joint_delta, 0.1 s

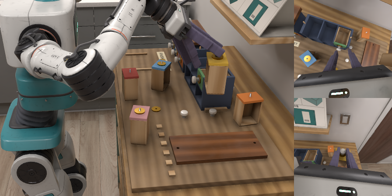R joints 116 64 -85 125 64 -86 -112, 534 -284 326, 82 -10 -57, -13 -99 -1, 24. L joints 115 -4 -98 77 -90 83 -72, 520 -89 197, 44 1 -90, 40 -90 19, 42. Torso joints 389. Base. Camera 209 -1181 724, 13 85 -51, 99 -14 2

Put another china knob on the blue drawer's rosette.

R517567523526537494454476 L507481536438546521717504 B500500500
